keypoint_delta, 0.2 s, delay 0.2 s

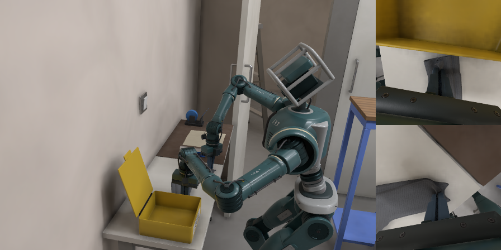R 138 824 1500, -3 100 -3, 75 4 66, 3. L 10 824 1218, -4 100 1, -95 -4 30, 4. Base. Camera 845, 1 37 93, 100 -3 0

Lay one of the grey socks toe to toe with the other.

R501500501473499476526503523 L500501499483498506518500496 B500500500
